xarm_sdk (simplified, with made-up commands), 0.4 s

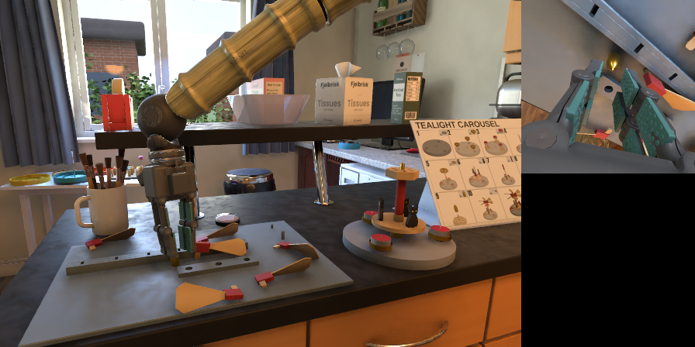R 808 -78 58, -18 3 -98, -9 -100 -1, 25. Base. Camera 293 205 311, 70 -68 -21, -69 -72 0
arm.set_servo_cartesian([808.2, -78.5, 58.2, -179.5, 10.5, -5.3])
arm.set_gripper_position(187)
base.move(0.0, 0.0, 0.0)

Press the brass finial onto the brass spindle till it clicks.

arm.set_servo_cartesian([808.4, -77.5, 33.8, -179.4, 10.3, -5.3])
